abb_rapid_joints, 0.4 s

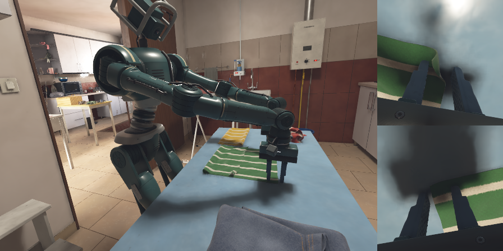R joints 69 8 -84 37 -103 77 -61, 593 -126 813, -4 0 -100, -100 0 4, 30. L joints 65 9 -72 42 64 -83 121, 585 120 817, -4 1 -100, 100 0 -4, 31. Torso joints 434. Base. Camera 575 -763 1172, -40 88 -25, 91 40 -8
T_ROB_R: MoveAbsJ [69.3,8.1,-84.2,36.9,-103.5,77.1,-60.6], vmax, fine, tool0;
T_ROB_R: g_MoveTo 30.4;
T_ROB_L: MoveAbsJ [64.8,8.6,-71.8,42.0,63.6,-82.7,121.4], vmax, fine, tool0;
T_ROB_L: g_MoveTo 31.3;
Set_torso [433.6];
Set_base [0.0,0.0,0.0];

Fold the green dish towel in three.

T_ROB_R: MoveAbsJ [69.2,7.9,-84.2,36.5,-103.5,77.0,-61.2], vmax, fine, tool0;
T_ROB_R: g_MoveTo 30.3;
T_ROB_L: MoveAbsJ [64.8,8.3,-71.8,41.3,63.5,-82.4,121.1], vmax, fine, tool0;
Set_base [0.0,0.2,0.0];
